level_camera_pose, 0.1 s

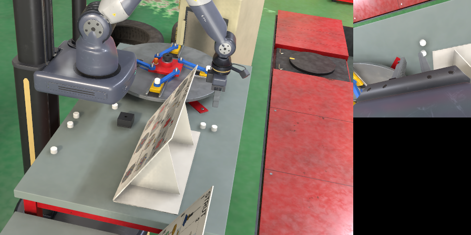R 227 913 1486, 0 100 1, -13 1 -99, 35. Base. Camera 1011, 5 56 83, 100 -9 0
R557728621500600501487501401035 B500500500

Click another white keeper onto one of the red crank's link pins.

R557731612500600500481500402035
